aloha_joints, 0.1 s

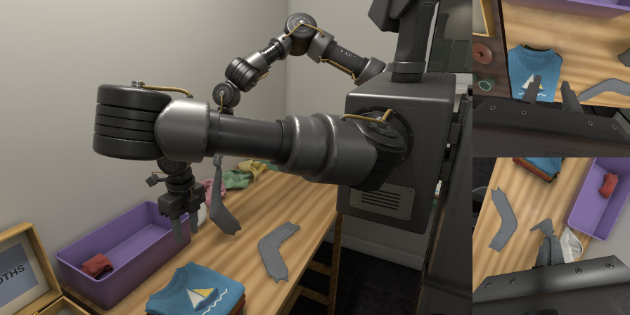R joints 123 -5 -128 87 -29 30 -114, 536 80 288, 2 32 -95, 78 59 21, 3. L joints 112 47 -118 120 -73 7 -25, 453 328 202, 0 0 -100, -9 -100 0, 40. Torso joints 757. Base. Camera -29 792 662, 53 -76 -37, -83 -55 -4
[1.953, 0.826, -2.056, 2.098, -1.271, 0.122, -0.433, 0.37, 2.143, -0.084, -2.227, 1.525, -0.506, 0.530, -1.986, 0.03, 0.757, 0.000, 0.000, 0.000]

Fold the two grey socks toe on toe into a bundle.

[1.951, 0.827, -2.056, 2.098, -1.270, 0.120, -0.434, 0.37, 2.139, -0.084, -2.244, 1.518, -0.467, 0.540, -2.139, 0.04, 0.757, 0.000, 0.000, 0.000]
